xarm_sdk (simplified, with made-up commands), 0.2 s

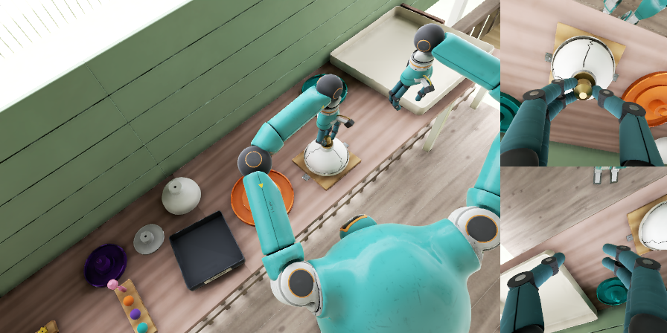R 474 -292 1199, 0 0 -100, 0 100 0, 56, tips 0 -37 146, 12 36 147, -12 36 147. L 473 -21 1130, 0 0 -100, -62 79 0, 18, tips 0 19 146, 12 -17 147, -12 -16 147. Base. Camera -166 259 2051, 56 0 -83, -24 -96 -16
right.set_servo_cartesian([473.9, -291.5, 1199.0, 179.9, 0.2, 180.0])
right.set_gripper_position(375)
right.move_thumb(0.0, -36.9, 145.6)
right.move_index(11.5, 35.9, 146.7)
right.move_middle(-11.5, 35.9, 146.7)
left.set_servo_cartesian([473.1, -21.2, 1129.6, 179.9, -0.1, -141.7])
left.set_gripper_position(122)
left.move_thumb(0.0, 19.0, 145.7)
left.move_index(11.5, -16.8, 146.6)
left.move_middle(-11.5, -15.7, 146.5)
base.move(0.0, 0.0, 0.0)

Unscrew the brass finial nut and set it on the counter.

right.set_servo_cartesian([473.9, -291.7, 1198.9, 179.9, 0.2, 180.0])
right.set_gripper_position(378)
right.move_thumb(0.0, -37.3, 145.8)
right.move_index(11.5, 36.3, 146.7)
right.move_middle(-11.5, 36.3, 146.7)
left.set_servo_cartesian([473.1, -21.2, 1130.6, 179.9, -0.1, -129.7])
left.set_gripper_position(17)
left.move_thumb(0.0, 1.6, 138.9)
left.move_index(11.5, -5.3, 141.9)
left.move_middle(-11.5, -4.0, 141.9)
